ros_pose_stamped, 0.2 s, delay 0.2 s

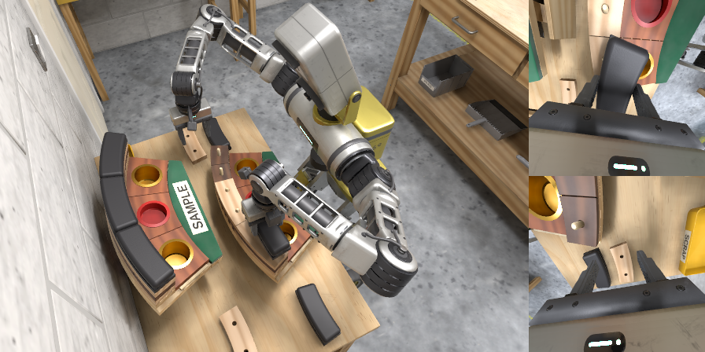R 376 -206 147, 0 0 -100, 100 0 0, 69. L 321 182 181, 0 -1 -100, -100 2 0, 58. Base. Camera 527 607 1052, -25 -53 -81, -90 43 0
right_pose: {position: {x: 0.3760, y: -0.2058, z: 0.1469}, orientation: {x: 0.707, y: 0.707, z: -0.001, w: 0.001}}
right_gripper: {position: 0.0687}
left_pose: {position: {x: 0.3212, y: 0.1819, z: 0.1814}, orientation: {x: 0.700, y: -0.714, z: 0.004, w: 0.004}}
left_gripper: {position: 0.0584}
base: {forward: 0.0000, left: 0.0000, turn_left: 0.000}

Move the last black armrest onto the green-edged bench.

right_pose: {position: {x: 0.3705, y: -0.1091, z: 0.1651}, orientation: {x: 0.707, y: 0.707, z: 0.000, w: 0.000}}
left_pose: {position: {x: 0.2965, y: 0.2773, z: 0.1810}, orientation: {x: 0.700, y: -0.715, z: 0.001, w: 0.002}}
left_gripper: {position: 0.0483}
base: {forward: -0.0001, left: -0.0001, turn_left: 0.000}
